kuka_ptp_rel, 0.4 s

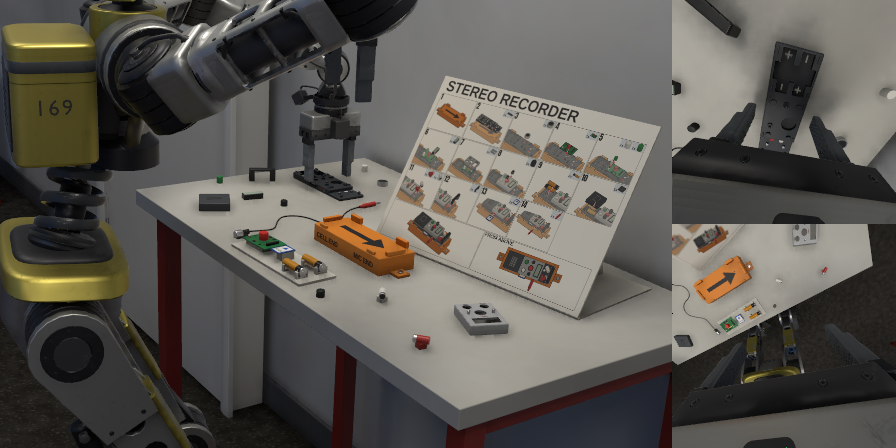R joints 129 45 -93 120 -54 98 -104, 308 -148 326, 0 0 -100, 0 -100 0, 110. L joints 98 57 -123 78 -80 66 -59, 481 403 31, -1 0 -100, 97 24 -1, 76. Torso joints 391. Base. Camera -181 -1461 615, 32 89 -33, 94 -33 4

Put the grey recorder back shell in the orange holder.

L: PTP_REL {A1 -1.99, A2 -0.56, A3 0.03, A4 -0.71, A5 -0.32, A6 -2.25, A7 0.10}
